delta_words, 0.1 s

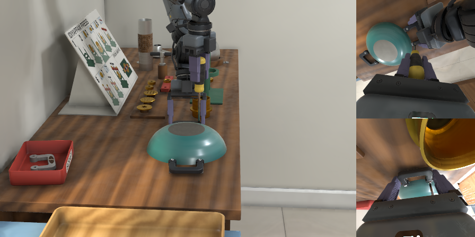R 21 621 1651, -1 87 -49, 100 0 -2, 85. L 57 473 1624, 0 100 0, 62 0 79, 30. Base. Camera 643, 0 35 94, 100 1 0

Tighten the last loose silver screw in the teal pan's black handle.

R right 1 near 1 tipaway 0 close 10 L right 1 down 2 near 2 cw 27 close 30 B500500500
